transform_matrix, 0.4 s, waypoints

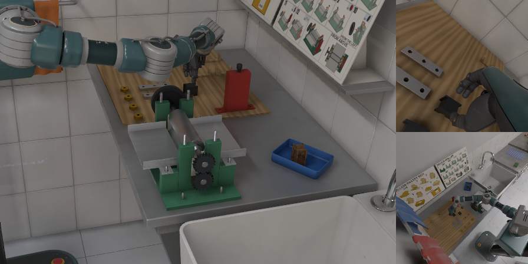R 625 137 928, 0 0 -100, 3 100 0, 35, tips 15 22 125, 24 72 125, 6 72 126, -10 41 66, -21 39 59. Base. Camera -18 -1477 1739, 33 79 -51, 93 -36 6
matrix: -0.999 0.033 -0.002 0.625 0.033 0.999 0.002 0.137 0.002 0.002 -1.000 0.928; gripper: 0.035; thumb: 0.015 0.022 0.125; index: 0.024 0.072 0.125; middle: 0.006 0.072 0.126; ring: -0.010 0.041 0.066; little: -0.021 0.039 0.059
base: 0.000 0.000 0.000

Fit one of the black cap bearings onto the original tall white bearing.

matrix: -0.999 0.033 -0.002 0.624 0.033 0.999 0.002 0.136 0.002 0.002 -1.000 0.892; little: -0.021 0.038 0.059
